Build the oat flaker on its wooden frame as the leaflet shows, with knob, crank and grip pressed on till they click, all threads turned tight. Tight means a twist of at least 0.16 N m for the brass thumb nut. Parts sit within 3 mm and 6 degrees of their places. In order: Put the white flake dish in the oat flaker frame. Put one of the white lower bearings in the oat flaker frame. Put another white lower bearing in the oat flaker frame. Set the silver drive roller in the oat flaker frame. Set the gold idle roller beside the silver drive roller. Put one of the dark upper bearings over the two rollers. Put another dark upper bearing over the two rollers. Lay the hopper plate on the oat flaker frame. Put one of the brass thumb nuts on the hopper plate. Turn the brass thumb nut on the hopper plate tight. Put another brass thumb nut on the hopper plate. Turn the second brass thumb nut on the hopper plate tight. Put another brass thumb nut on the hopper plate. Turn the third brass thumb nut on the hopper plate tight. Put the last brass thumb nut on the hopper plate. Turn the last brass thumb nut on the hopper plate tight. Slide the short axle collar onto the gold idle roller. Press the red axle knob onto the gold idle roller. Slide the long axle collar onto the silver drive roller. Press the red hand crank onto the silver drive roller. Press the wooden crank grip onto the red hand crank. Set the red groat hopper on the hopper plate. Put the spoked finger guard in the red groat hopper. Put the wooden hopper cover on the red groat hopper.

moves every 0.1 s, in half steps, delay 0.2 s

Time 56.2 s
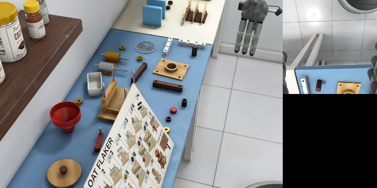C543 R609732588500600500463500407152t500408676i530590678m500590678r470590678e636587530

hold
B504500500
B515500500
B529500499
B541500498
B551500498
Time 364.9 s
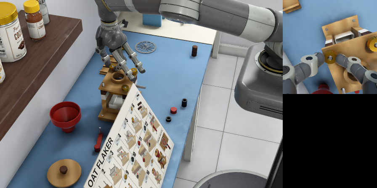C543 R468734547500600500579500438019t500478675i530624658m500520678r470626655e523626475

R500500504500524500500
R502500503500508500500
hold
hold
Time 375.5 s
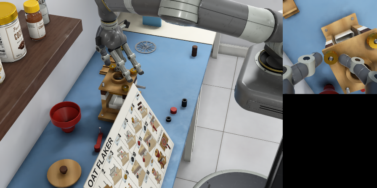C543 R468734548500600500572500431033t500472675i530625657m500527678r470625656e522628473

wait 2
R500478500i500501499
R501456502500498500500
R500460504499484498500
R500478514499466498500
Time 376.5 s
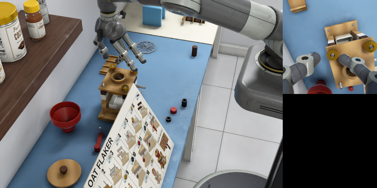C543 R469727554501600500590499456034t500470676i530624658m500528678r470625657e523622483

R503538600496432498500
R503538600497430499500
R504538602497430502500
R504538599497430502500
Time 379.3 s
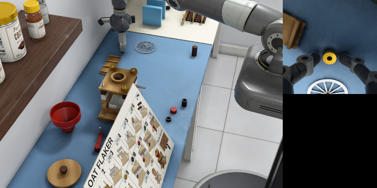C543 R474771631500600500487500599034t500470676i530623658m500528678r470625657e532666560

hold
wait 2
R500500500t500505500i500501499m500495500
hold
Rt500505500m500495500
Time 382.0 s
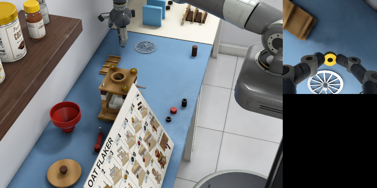C543 R475759627500600499463501593019t500479675i530626656m500520677r470625656e531652556

R512456414491424496500
R503456415492424498500
R493458419493424500500
R486460423494424502500
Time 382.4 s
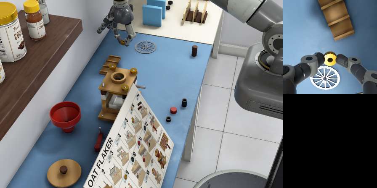C543 R477749609504600495418506557019t500479675i530626656m500520677r470625656e532633548

R481460426494424502500
R478460429495424503500
R479462426496424505500
R480464425496424505500
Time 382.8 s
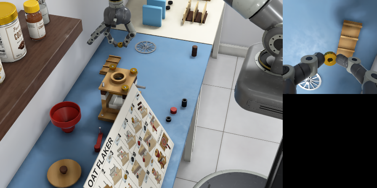C543 R473740593505600494400505502019t500479675i530626656m500520677r470625656e535621542

R481464426496424505500
R481466426498424504500
R486470426499424506500
R488472425499426506500
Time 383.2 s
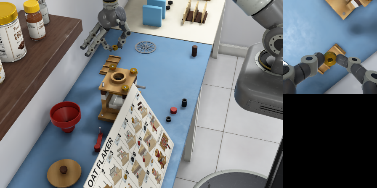C543 R469732576504600495416500445019t500479675i530626656m500520677r470625656e538612537

R488474425499426503500
R488478425499426503500
R488484425499424503500
R490490425499424503500
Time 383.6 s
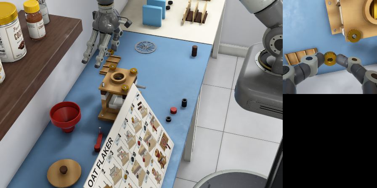C543 R466727559503600496460498408019t500479675i530626656m500520677r470625656e542605532

R490494425499426503500
R491500427499426503500
R491502427499426503500e497494481
R491504427501426502500e495496482
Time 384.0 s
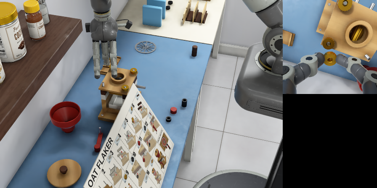C543 R464726543502600498518498402019t500479675i530626656m500520677r470625656e543602529

R490506428501428502500e497498488
R491506434499432503500e496500491
R491504449499446503500
R495502466499464503500
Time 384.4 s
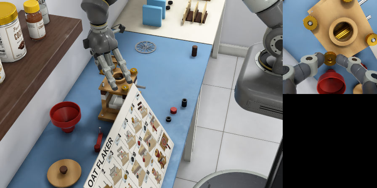C543 R462727528501600500567499426019t500479675i530626656m500520677r470625656e542602526

R498500482499482503500
hold
hold
R500500500
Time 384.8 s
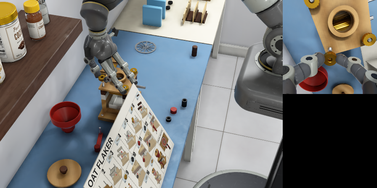C543 R461727523500600500579500439019t500479675i530626656m500520677r470625656e542601525

R500500500500500500500
hold
R501506502
R502516503
R504522502
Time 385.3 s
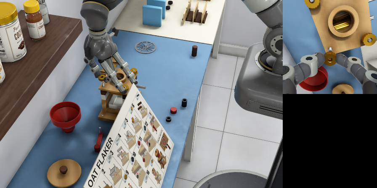C543 R461728523500600500579500439019t500479675i530626656m500520677r470625656e542602525

R501518502500498500500
R500512500
hold
hold
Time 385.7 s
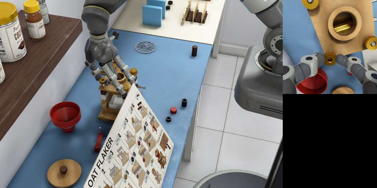C543 R461732523500600500580500440019t500479675i530626656m500520677r470625656e541603526

hold
R500508500
R500516500
hold
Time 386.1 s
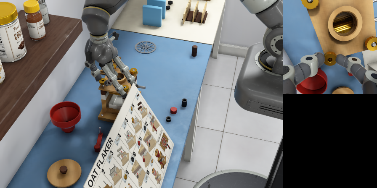C543 R461732523500600500580500440019t500479675i530626656m500520677r470625656e540604526

R500502500
hold
hold
R501500497500546500500
R500496496500592500500
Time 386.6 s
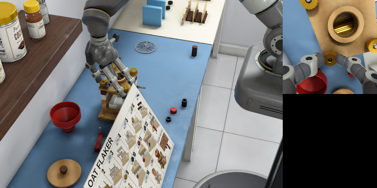C543 R461734523500600500580500439019t500478675i530626656m500520677r470625656e540604526

R500496496500608500500
R498498497500608500500
R498498497500610500500
R498496497503612501500
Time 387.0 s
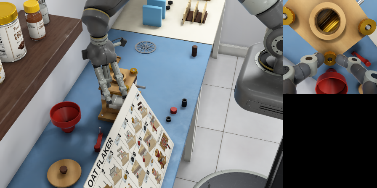C543 R461733523500600500526500403019t500478675i530626656m500520677r470625656e539603520

R498498497503614501500
R498498497500614500500
R497496499500612500500
R497498499501612502500e494500454
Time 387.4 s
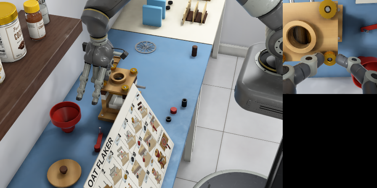C543 R461734523500600500443500418019t500478675i530626656m500520677r470625656e537602511

R497498499501614502500
R497496499500614500500
R498498501500612500500
R500498500500612500500
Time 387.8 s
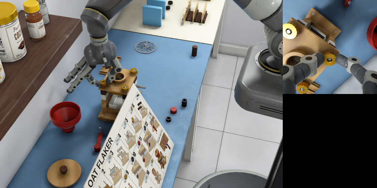C543 R461734523500600500400500491019t500478675i530626656m500520677r470625656e536603502

R500498500500612500500
R500498500500612500500
R500498500500612500500e491514449
R500498500500614500500
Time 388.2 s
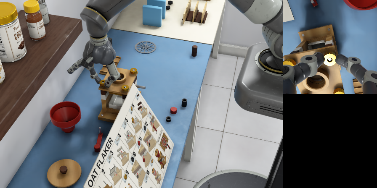C543 R461734523500600500429500570019t500478675i530626656m500520677r470625656e534605494

R500498500502614499500
R501498502502612499500
R500498500503612501500
R502498499503612501500
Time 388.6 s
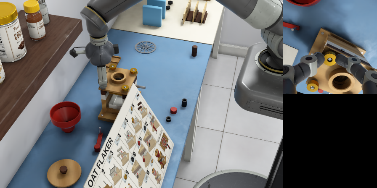C543 R461734523500600500508500600019t500478675i530626656m500520677r470625656e532609482

R502498499502612499500
R500498500502612499500
R500498500500612500500
R502498499500612500500
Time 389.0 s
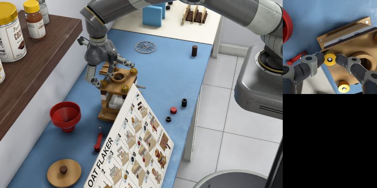C543 R461734523501600501582498558019t500478675i530626656m500520677r470625656e530616472

R500498500500614500500
R500498500500610500500
R500498500500572500500
R500498500500528500500
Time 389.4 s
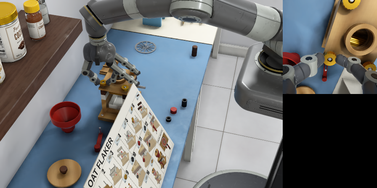C543 R461734523502600500597498475019t500478675i530626656m500520677r470625656e528624464

hold
hold
Rt500519492m500470486
Rt500508497m500487495r500501499
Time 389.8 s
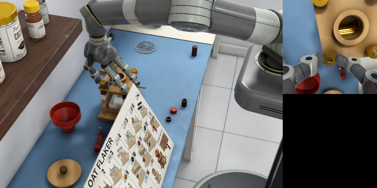C543 R461734523502600499589498454019t500478675i530626656m500520677r470625656e528626463

Rt500499500m500501500r500501500
Rt500498500m500501500
Rt500497500m500502500
hold
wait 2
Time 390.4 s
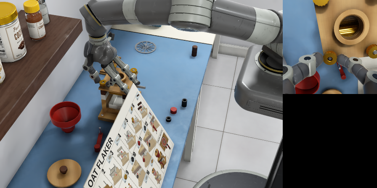C543 R461733523502600499589498454025t500475675i530626656m500523678r470626656e528626463

R500500500500496500500
R500496500500462500500
R501494502500418500500m500501500
R501494502500394500500
R501496502500390500500t500499500r500499501
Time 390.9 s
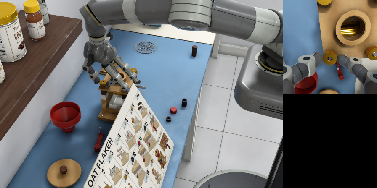C543 R461733523502600500596498474026t500474675i530626656m500524678r470626656e529622466

R502500499500390500500i500499501m500501500e509468532
R502500499500390500500t500498500m500502500
R500498500498390501500t500498501
R498498501497392502500
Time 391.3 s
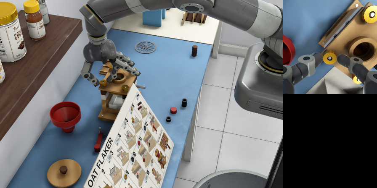C543 R461733523501600501583498555028t500474675i530625656m500525678r470625657e531614474

R500500500498390501500
R500500500500390500500
R500498500500390500500
R500498500499392498500
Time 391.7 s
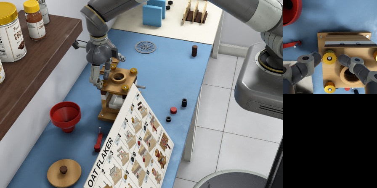C543 R461733523500600501513499599031t500472676i530625657m500526678r470625657e533607484

R501500502499392498500
R500500500500390500500
R500500500500390500500
R500498500499392498500
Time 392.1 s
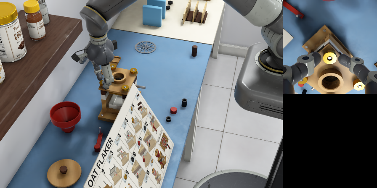C543 R461733523500600501427500568031t500472676i530625657m500526678r470625657e535604494

R500500500499392498500
R500500500500390500500e505494534
R500498500500390500500
R500498500500390500500
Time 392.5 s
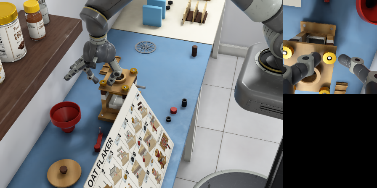C543 R461733523500600500400500501031t500472676i530625657m500526678r470625657e536602503

R500500500500392500500
R500500500499392498500
R500500500499390498500
R500500500500390500500
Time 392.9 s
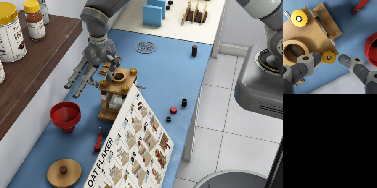C543 R461732523500600501433500426031t500472676i530625657m500526678r470625657e538602512

R502500499500392500500
R502500499500392500500e505504530
R500500500500390500500
R500500500500390500500
